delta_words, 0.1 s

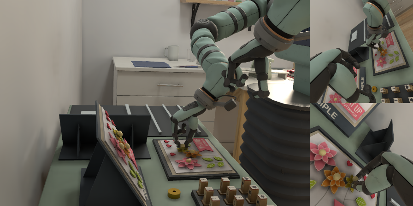R 89 321 804, 1 100 -1, -100 1 -7, 0, tips 13 30 104, 13 48 105, 6 38 52. L 170 138 594, 0 100 0, 61 0 -79, 25, tips 13 -13 91, 13 -65 92, 6 -36 63. Base. Camera 1152, 1 26 97, 100 -5 0

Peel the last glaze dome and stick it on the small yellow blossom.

R down 2 tipaway 0 close 1t500502499i500498499m500500500 L left 1 open 1t500500500i500500500m500500500 B500500500
